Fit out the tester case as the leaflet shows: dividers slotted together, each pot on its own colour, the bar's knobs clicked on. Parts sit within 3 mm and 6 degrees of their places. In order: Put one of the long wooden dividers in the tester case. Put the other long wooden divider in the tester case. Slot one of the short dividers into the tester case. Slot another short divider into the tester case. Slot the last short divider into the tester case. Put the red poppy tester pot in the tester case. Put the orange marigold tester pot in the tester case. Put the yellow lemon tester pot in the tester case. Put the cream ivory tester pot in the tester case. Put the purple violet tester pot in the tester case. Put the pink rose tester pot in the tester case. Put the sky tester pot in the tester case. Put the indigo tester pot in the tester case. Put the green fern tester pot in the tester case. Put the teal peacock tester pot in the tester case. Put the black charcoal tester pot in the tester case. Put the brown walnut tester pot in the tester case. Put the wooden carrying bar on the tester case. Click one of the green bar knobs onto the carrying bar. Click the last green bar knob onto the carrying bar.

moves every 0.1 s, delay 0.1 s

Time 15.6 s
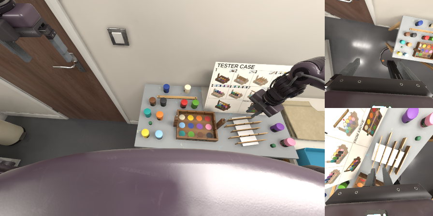C562 R611647319500600500548500412020e630547254 L417568324500600500600500501110e397493251 E500562

R511508497501519500500
R510511497501517500500
R510518497500513500500
R509525497500509500500e498507509
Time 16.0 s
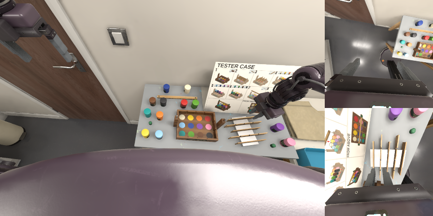C562 R616651318500600500521500402020e631549253 L417568324500600500600500501110e397493251 E500562

R505524498500505500500
R501518499
R500510499
R499504498
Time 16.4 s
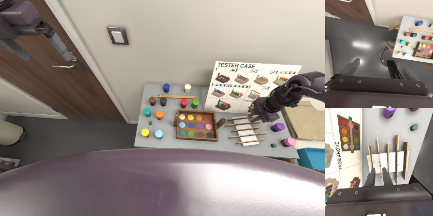C562 R619660318499600500512500401020e630550256 L417567324500600500600500501110e397492251 E500562

hold
R499500499
hold
hold
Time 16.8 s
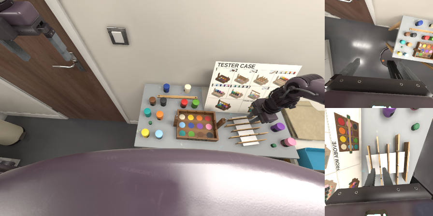C562 R619662317499600500512500401020e630550257 L417567324500600500600500501110e397492251 E500562

hold
hold
R499498498
R498497498
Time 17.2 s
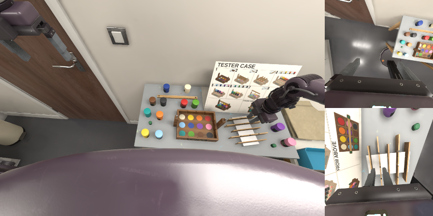C562 R619662317499600500512500401020e630550257 L417567324500600500600500501110e397492251 E500562

hold
hold
hold
R498509497
R497519496500499499500
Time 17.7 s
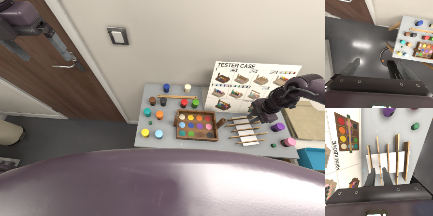C562 R619661317499600500512500401020e630550257 L417567324500600500600500501110e397492251 E500562

R497525497e496510511 Le501499503
R497526498
R498522497
R498516499
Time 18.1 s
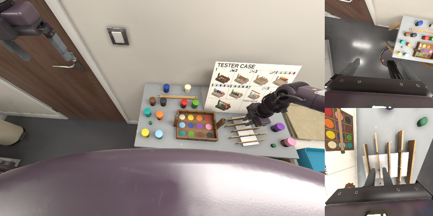C562 R618672316500600499513499401020e628554261 L417567324500600500600500501110e397492251 E500562

R499508499
hold
R500499499
hold
